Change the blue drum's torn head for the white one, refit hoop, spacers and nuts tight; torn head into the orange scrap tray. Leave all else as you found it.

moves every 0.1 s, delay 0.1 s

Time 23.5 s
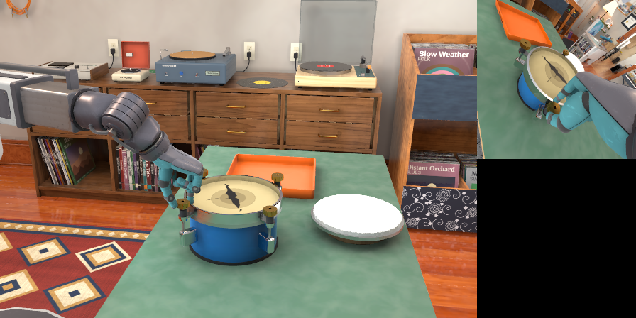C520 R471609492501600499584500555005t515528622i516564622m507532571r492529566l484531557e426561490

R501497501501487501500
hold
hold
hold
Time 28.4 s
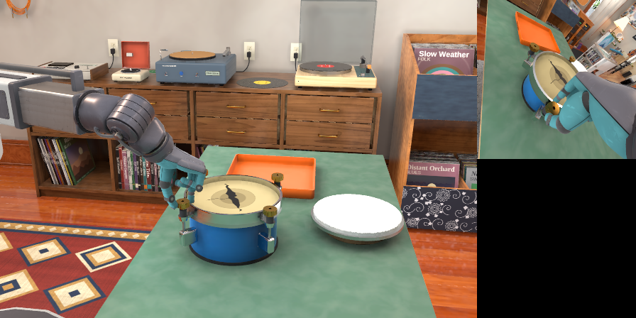C520 R471609492500600500585500553009t516525622i516565622m507533571r492528566l484531556e429561486

R500501500499555500500t501499500
R500501500499556500500
R500501500499556500500t500499500m500500502r500500502l500500502
R500501500499556500500t499499500i500502501m500502505r500500504l499500506
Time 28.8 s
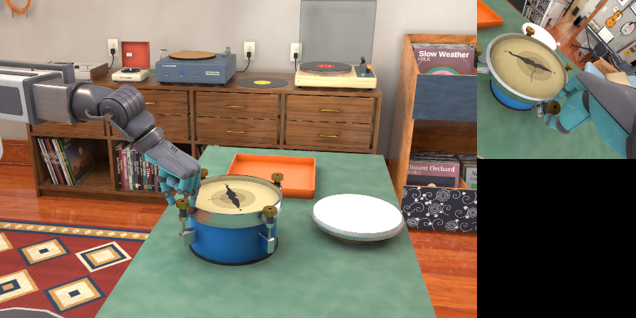C520 R471609492499600501597501475011t517524622i516568622m507533571r492528566l484531556e421561503

R500501500498556500500t499500500m500502509r500500505l499500505
R500501500498556501500i499501500
R501501499498556501500t499500500m500500506r500501503l500500502
R501501499498556501500m499501506r499502505l500501507
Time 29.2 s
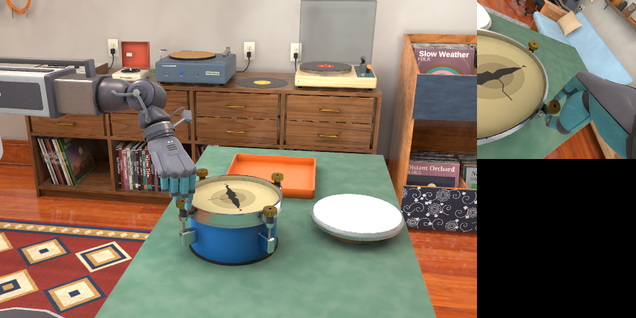C520 R471609492500600501548501412014t516524622i515570623m507534580r492528571l482531561e428561520

R500500500498552501500i500501500m499501503r499503506l500502507
R500500500499533501500m500501503l500502507
R500500500499513501500m500501503l500501503
R500501500m500501503r500500501l500500502
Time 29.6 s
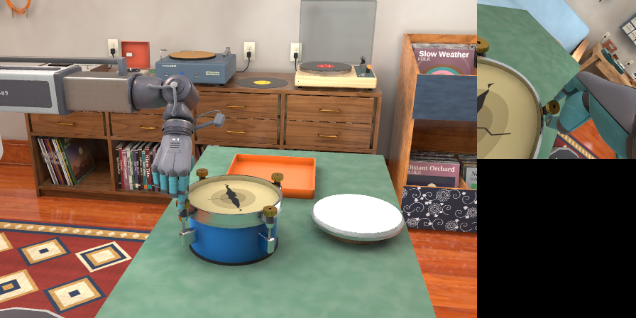C520 R471609492501600500491500400015t516523622i515570623m506535584r491531577l482532568e444561525

Rt499503500i500495500l500500502
Rt500506500i501492499
Rt500506500
Rt500505500i500498500
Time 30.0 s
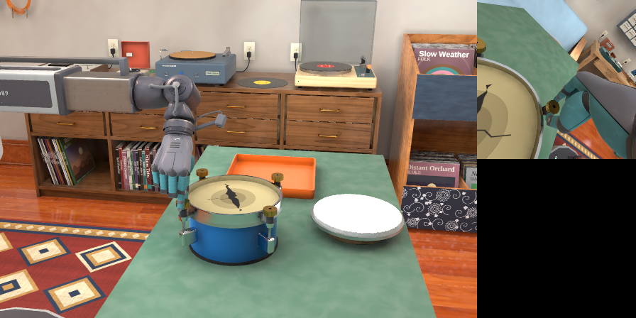C520 R470609492500600500490500400009t515527622i515566623m506536586r491531579l482532570e445561525

Rt500501499i500501500
Rt500507498i500494499m500500499r500500498l500500499
Rt501512496i502488498m500498496r500499496l501499497
Rt501515495i502484496l501499496
R501501500500496500500i502485497m500498496r500499496l502499496
R501501500500477500500t501516495i502484496m500498496r500499496l502500496
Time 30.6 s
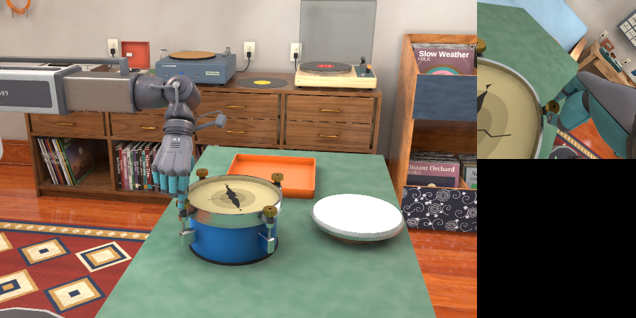C520 R471609492500600500491500400006t515529622i515565623m506534583r491531576l483531567e445561525

R501501500501457500500m500498496r500499496l501500496
R501501501501447499500t502516495m500499496r500499496l501499496
R501501501500445499500m501499496r500499496l500499496
R501501501500445499500t503515495m501499496r500499496
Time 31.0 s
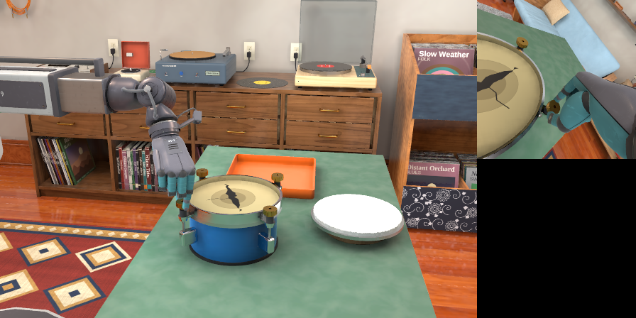C520 R471609492499600500551501414004t514530622i515565623m506533579r491529572l484530561e432561522

R501501501501445499500m500499496r500499496l500500498
R501501501501445499500m500499496r500499496l500501498
R501501501501445499500
R501501502501445499500m500500497r500500496l500501499
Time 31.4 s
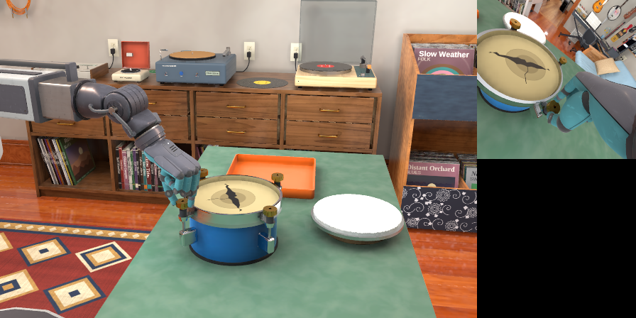C520 R471609492499600499597501477004t514529622i515565623m507532574r492528568l483530558e421561508

R501501502501444499500
R501500502501444499500
R501499502501448499500t503516495m500501498r500500497
R501498502501467500500
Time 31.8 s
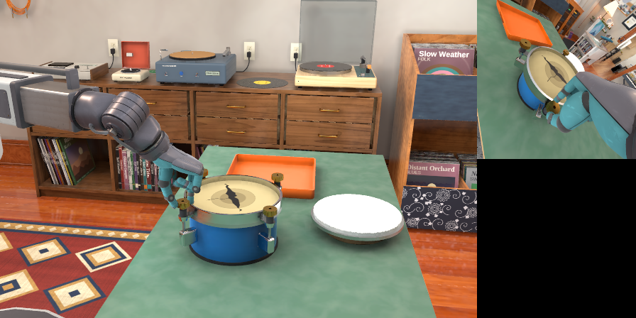C520 R471609492500600499584500555005t515529622i515564622m507532572r492528566l483531557e426561489

R500498502
R500498502
hold
Rt501518494i502487497m500500499r500501498
R500499502500500500500
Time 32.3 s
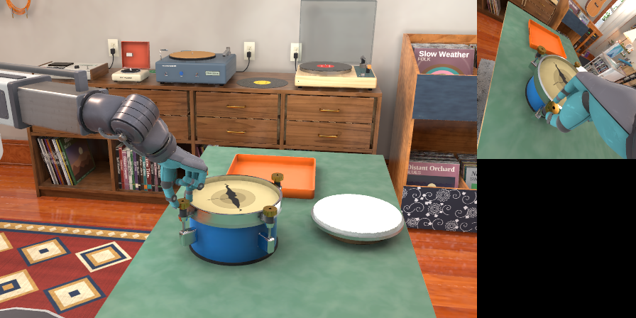C520 R471608492501600500571500570006t516528622i516563622m507533570r492528565l483531557e432561483

hold
hold
R500501501t501514496i501490498
R500502501t500505499i500497499r500500499l501500500
